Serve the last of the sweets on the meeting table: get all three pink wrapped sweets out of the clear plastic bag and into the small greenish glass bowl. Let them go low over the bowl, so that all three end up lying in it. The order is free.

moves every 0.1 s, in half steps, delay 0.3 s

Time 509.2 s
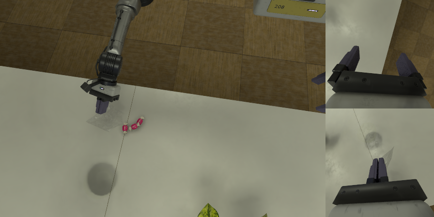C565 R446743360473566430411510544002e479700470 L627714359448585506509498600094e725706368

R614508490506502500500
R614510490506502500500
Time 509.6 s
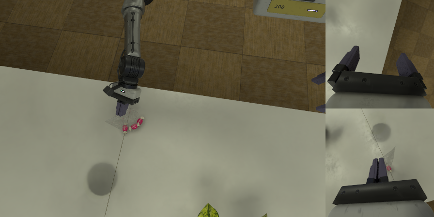C565 R465745358472569433411508545002e479702470 L627714359449586506509498600094e725706368

R616510488506502500500
R616510488506500500500
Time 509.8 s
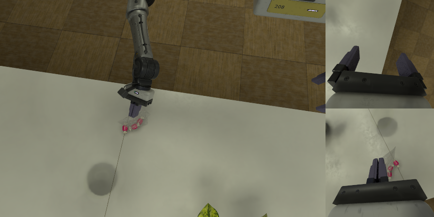C565 R477746357471570435412507546002e480705467 L627714359449586506509498600094e725706368

R614508488506502500500
R614510490506502500500
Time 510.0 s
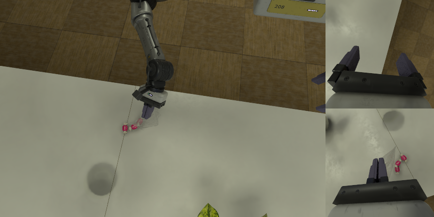C565 R492747355470572437412505547002e481709463 L627714359449586506509498600094e725706368

R614510490506502502500
R614510490506502502500
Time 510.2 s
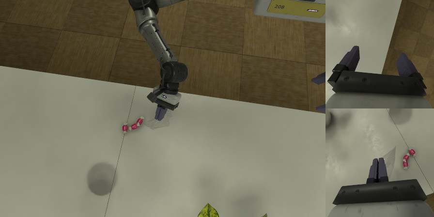C565 R501748355470572438412504548002e484715457 L627714359449586506509498600094e725706368

R610512490506502500500
R600520490506502500500
